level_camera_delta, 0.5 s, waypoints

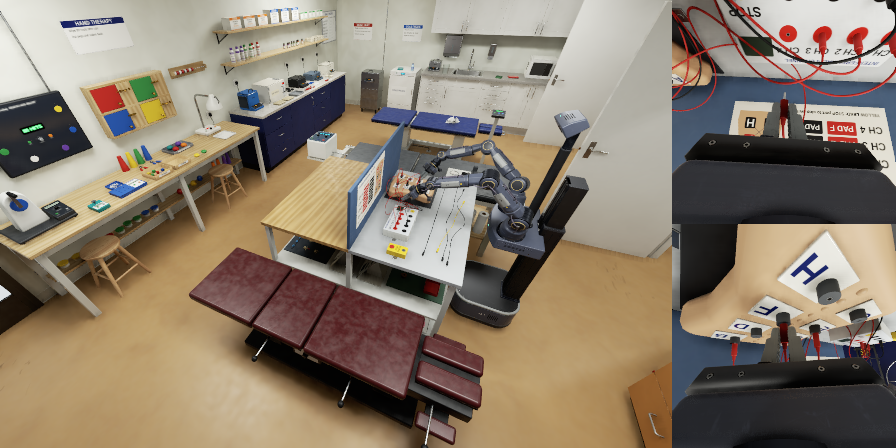R 659 1155 1928, -65 72 -24, 34 0 -94, 11. L 439 1075 1539, -60 72 34, -50 0 -87, 10. Base. Camera 1270, -1 64 77, 100 2 0

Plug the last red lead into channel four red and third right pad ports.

R500499501500500500489 L506558497500500500490 B500500500
